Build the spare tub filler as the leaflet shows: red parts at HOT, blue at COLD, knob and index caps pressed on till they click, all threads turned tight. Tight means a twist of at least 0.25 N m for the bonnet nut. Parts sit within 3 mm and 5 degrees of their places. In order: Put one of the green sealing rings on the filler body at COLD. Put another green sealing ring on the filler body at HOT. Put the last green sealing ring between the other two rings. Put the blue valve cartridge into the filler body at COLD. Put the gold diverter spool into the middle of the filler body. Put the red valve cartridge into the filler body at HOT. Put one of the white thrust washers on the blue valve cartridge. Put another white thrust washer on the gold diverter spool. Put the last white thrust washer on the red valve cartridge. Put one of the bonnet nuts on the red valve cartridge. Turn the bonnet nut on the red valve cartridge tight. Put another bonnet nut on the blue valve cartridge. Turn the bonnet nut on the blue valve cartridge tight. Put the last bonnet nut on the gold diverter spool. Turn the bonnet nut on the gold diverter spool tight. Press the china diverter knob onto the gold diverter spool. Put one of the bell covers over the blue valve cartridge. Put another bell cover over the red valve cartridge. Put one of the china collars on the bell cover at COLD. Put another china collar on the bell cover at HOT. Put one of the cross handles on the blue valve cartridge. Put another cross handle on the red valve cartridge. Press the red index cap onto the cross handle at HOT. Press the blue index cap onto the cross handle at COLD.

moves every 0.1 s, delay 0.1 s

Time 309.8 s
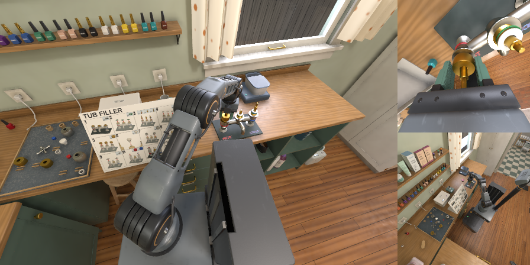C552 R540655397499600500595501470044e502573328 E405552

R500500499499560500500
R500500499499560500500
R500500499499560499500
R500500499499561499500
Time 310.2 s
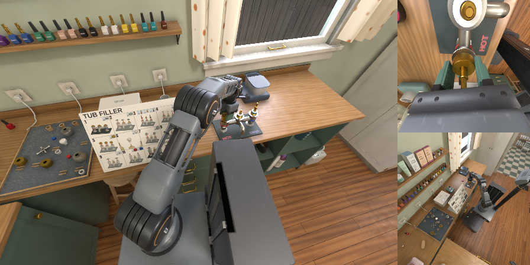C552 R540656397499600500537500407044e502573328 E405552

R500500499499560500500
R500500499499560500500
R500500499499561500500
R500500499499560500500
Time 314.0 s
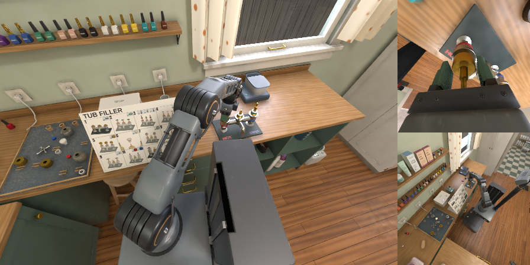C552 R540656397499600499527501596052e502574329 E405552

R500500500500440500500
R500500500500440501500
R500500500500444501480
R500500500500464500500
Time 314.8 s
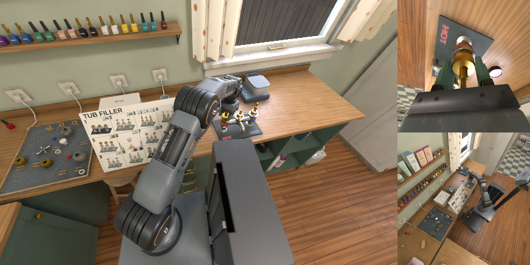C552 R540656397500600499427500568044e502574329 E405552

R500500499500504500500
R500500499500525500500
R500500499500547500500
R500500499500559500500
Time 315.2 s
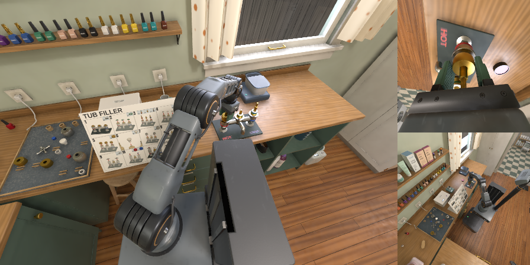C552 R540656397499600499445501584044e502574329 E405552

R500500499500561500500
R500500499500560500500
R500500499500560499500
R500500499500561499500
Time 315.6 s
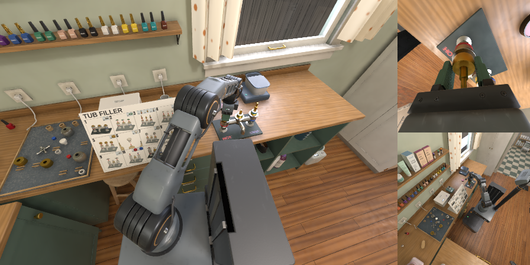C552 R540656397499600499530501595044e502574328 E405552

R500500499500561500500
R500500499500560500500
R500500499500560500500
R500500499500561500500
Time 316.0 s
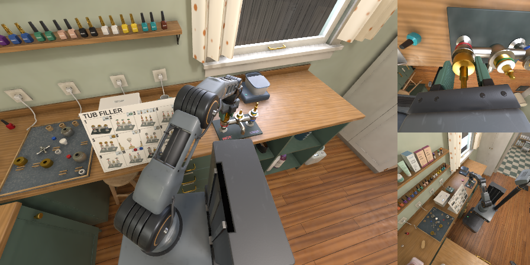C552 R540656397499600500593501536044e502573328 E405552

R500500499500560499500
R500500499499560499500
R500500499499561500500
R500500499500560499500
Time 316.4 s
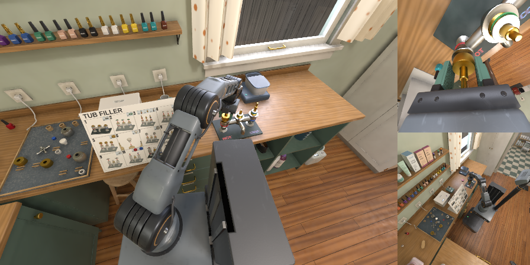C552 R540656397499600500586501450044e502573328 E405552

R500500499500560499500
R500500499499560500500
R500500499499560500500
R500500499499561500500
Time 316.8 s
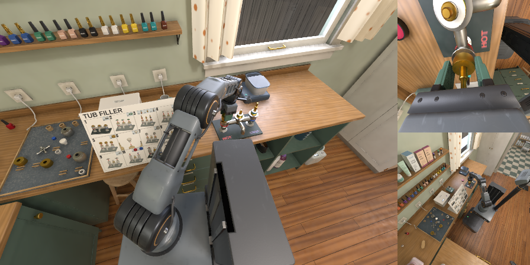C552 R540656397499600500515500401044e502573328 E405552

R500500499499560500500
R500500499499560500500
R500500499499560500500
R500500499499560500500
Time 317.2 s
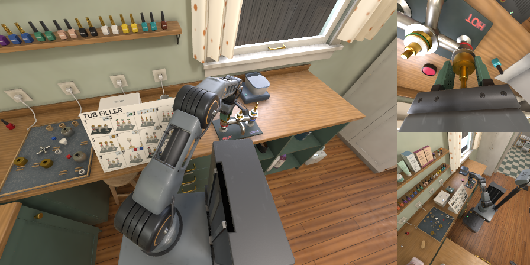C552 R540656397499600500433500426044e502573328 E405552

R500500499499561500500
R500500499499561500500
R500500499499556500510
R500500499500536500508
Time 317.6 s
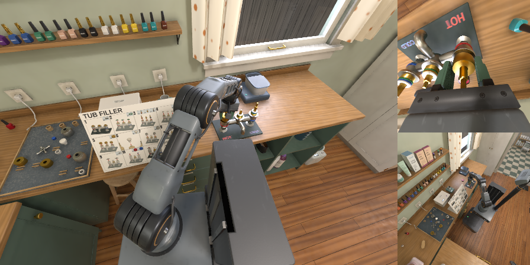C552 R540656397500600499400500505044e502573328 E405552

hold
hold
hold
hold
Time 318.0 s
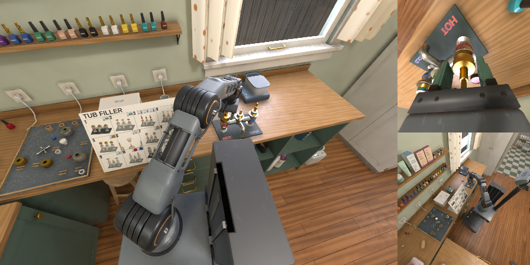C552 R540656396500600500404500526054e502573328 E405552

hold
hold
hold
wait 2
R500500500500476500500
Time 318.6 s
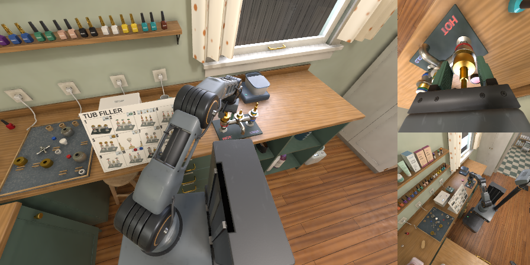C552 R540656397500600499403500526052e502573328 E405552

R500500500500451500500
R500500500500441500500
R500499500500439500500
R500499500500440500500
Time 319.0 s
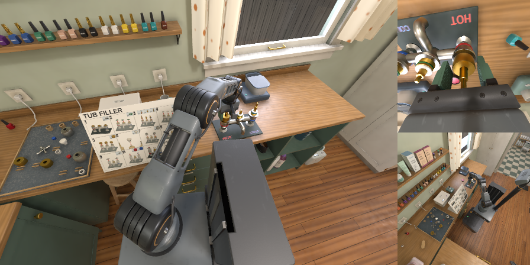C552 R540656397500600500409500459052e502573328 E405552

R500500500500440501500
R500500500500439501500
R500500500500439500500
R500500500500440500500
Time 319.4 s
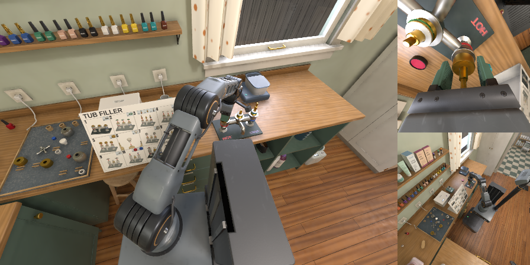C552 R540656397499600500475499403052e502573328 E405552

R499500500500440500500
R500500500500440500500
R500500500500440500500
R500500499500439500500
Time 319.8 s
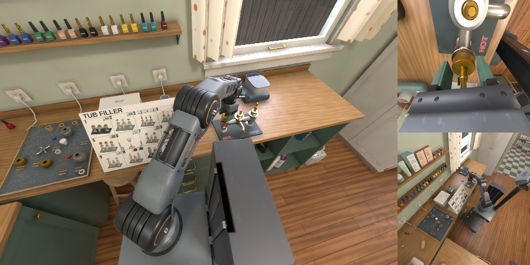C552 R540656397500600500559500419052e502573328 E405552

R500500500500439500500
R500499500500440500500
R500500500500440500500
R500500500500440500500
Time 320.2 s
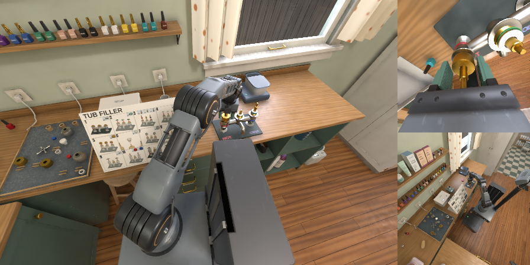C552 R540656397500600500600500496052e502573328 E405552

R500500500500440500500
R500500500500440500500
R500500500500440500500
R500500500500440500500
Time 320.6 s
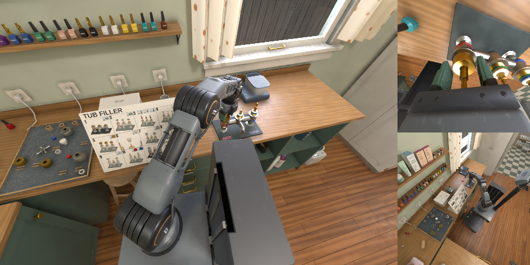C552 R540656397499600500566501575052e502573328 E405552

R500500500500440500500
R500500500500440500500
R500500500500440500500
R500499500500439500500
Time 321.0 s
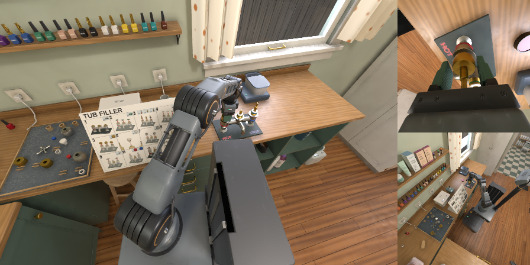C552 R540656397500600499483500599052e502573328 E405552

R500499500500444500480
R500500500500465500500
R500500500500487500500
hold
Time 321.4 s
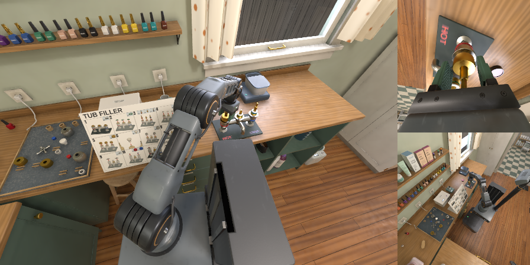C552 R540656397500600499427500569051e502573329 E405552

hold
hold
R500500499500504500500
R500500499500525500500
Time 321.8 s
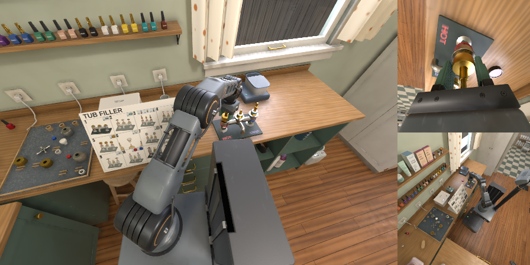C552 R540656397500600499427500568044e502573329 E405552

R500500499500547500500
R500500499500558500500
R500500499500560500500
R500500499500560500500
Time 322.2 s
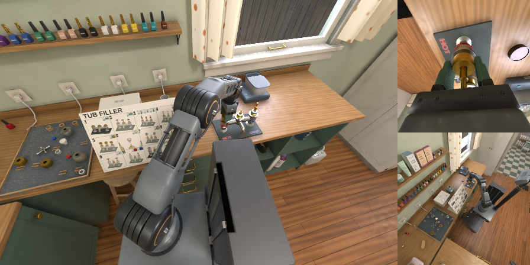C552 R540656397500600499486501599044e502573328 E405552

R500500499500561500500
R500500499500561500500
R500500499500560500500
R500500499500560500500
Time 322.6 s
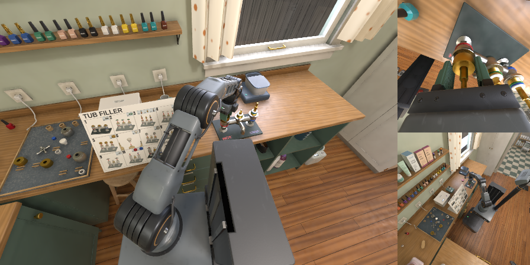C552 R540656397499600499560501580044e502573328 E405552

R500500499500561500500
R500500499500561500500
R500500499500560500500
R500500499499560500500
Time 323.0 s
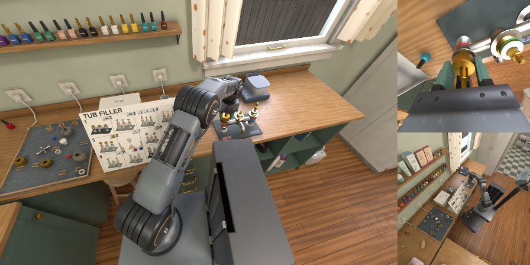C552 R540656397499600500600501503044e502573328 E405552

R500500499499560500500
R500500499500561500500
R500500499500561499500
R500500499500560499500
